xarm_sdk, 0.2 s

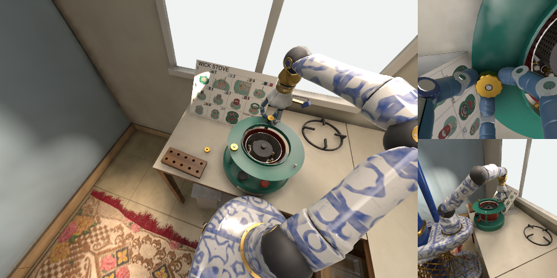R 548 66 1007, 0 -1 -100, -76 65 -1, 27, tips 0 -20 147, 20 11 147, -19 11 147. Base. Camera 35 174 1514, 53 18 -83, 32 -95 -1
arm.set_servo_cartesian([547.9, 66.4, 1006.6, -179.4, -0.6, -130.3])
arm.set_gripper_position(163)
arm.move_thumb(0.0, -20.1, 147.3)
arm.move_index(19.7, 10.9, 146.8)
arm.move_middle(-19.2, 11.2, 146.5)
base.move(0.0, 0.0, 0.0)

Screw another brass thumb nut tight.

arm.set_servo_cartesian([547.6, 66.0, 1007.1, -179.2, -0.4, -157.4])
arm.set_gripper_position(50)
arm.move_thumb(0.0, -8.4, 141.1)
arm.move_index(2.1, 0.9, 138.3)
arm.move_middle(-4.3, 2.9, 138.8)
base.move(0.0, -0.1, 0.0)
